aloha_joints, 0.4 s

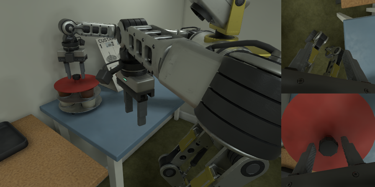R joints 94 20 -83 52 -92 100 124, 586 -173 146, 0 0 -100, -100 3 0, 50. L joints 120 57 -100 128 -67 92 -81, 322 196 182, 0 0 -100, 48 -88 0, 60. Torso joints 349. Base. Camera 317 615 463, -2 -89 -46, -100 3 0
[2.098, 0.992, -1.740, 2.228, -1.173, 1.613, -1.420, 0.54, 1.649, 0.354, -1.444, 0.911, -1.605, 1.738, 2.161, 0.46, 0.349, 0.000, 0.000, 0.000]

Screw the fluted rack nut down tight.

[2.098, 0.992, -1.740, 2.228, -1.173, 1.613, -1.420, 0.54, 1.650, 0.354, -1.446, 0.910, -1.604, 1.738, 1.785, 0.46, 0.349, 0.000, 0.000, 0.000]
